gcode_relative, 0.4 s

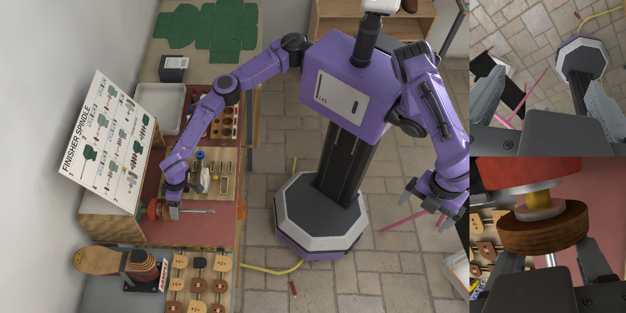R 725 -234 101, 26 10 -96, -74 -62 -26, 57. L 423 413 492, 0 0 -100, 0 -100 0, 94. Camera 1018 396 1347, -40 -42 -82, -69 73 -4

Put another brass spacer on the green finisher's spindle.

T1 G91 G1 X-11.1 Y-0.1 Z25.0 A0.3 B0.7 C0.0 S57.3
